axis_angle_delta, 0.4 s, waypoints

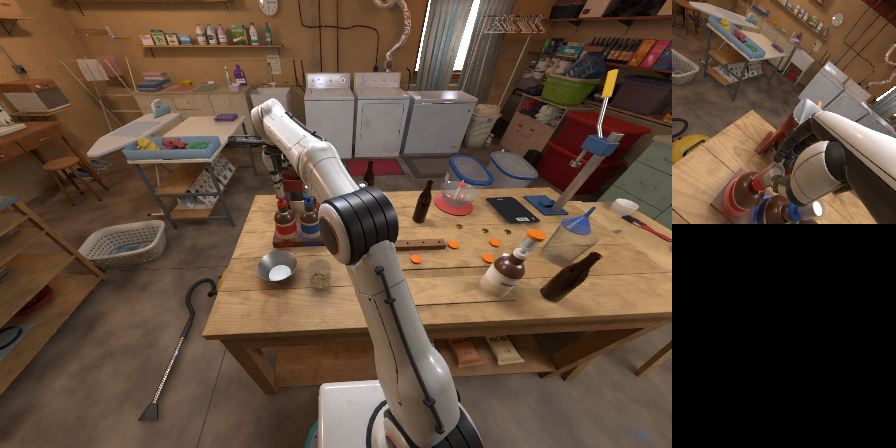R 779 335 308, 1 3 -100, 99 14 1, 20, tips 21 46 177, 34 88 178, 9 88 178, -14 59 86, -30 57 78. Base. Camera 26 154 747, 75 -4 -66, -5 -100 0

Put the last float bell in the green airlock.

position: 0.0 0.0 0.0; gripper: 2.9; thumb: 0.0 -0.4 0.0; index: 0.0 0.4 0.0; middle: 0.0 0.5 0.0; ring: 0.0 -0.2 0.4; little: 0.0 0.0 0.3
